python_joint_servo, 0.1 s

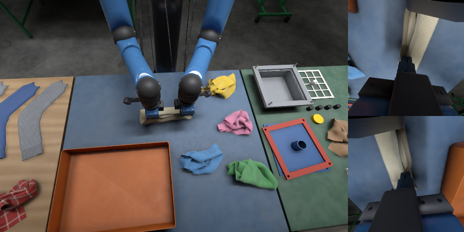R joints -23 11 96 0 -107 -74, 467 -47 53, 0 0 -100, 99 14 0, 2. L joints -19 6 102 0 -108 -63, 448 88 52, 0 0 -100, -99 -14 0, 4. Torso joints 705. Base. Camera 738 10 704, -39 5 -92, 0 100 6
right.servo_j([-0.409, 0.194, 1.669, 0.004, -1.859, -1.300])
right.gripper.move(0.002)
left.servo_j([-0.335, 0.107, 1.778, 0.000, -1.885, -1.098])
left.gripper.move(0.004)
torso.move(0.705)
base.move(0.000, 0.000, 0.000)

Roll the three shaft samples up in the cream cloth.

right.servo_j([-0.415, 0.178, 1.710, 0.004, -1.887, -1.293])
right.gripper.move(0.000)
left.servo_j([-0.345, 0.095, 1.814, 0.000, -1.911, -1.089])
left.gripper.move(0.000)
